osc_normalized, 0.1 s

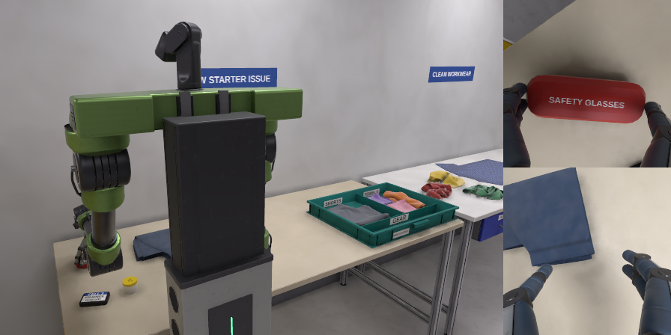R 458 -243 147, 40 0 -92, -11 -99 -5, 103, tips 0 -61 146, 12 59 147, -12 60 147. L 681 217 34, 15 17 -97, 78 -63 1, 126, tips 0 90 136, 12 -88 138, -12 -89 137. Base. Camera -859 353 815, 82 -50 -28, -52 -86 0

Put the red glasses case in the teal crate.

[0.000, 0.000, 0.000, 0.000, 0.000, 0.000, -0.65, 0.000, 0.000, 0.000, 0.000, 0.000, 0.000, 0.000, 0.000, 0.000, -0.038, 0.002, 0.000, 0.000, -0.002, 0.083, -1.00, 0.000, 0.000, 0.000, 0.000, 0.000, 0.000, 0.000, 0.000, 0.000, 0.000, 0.000, 0.000]
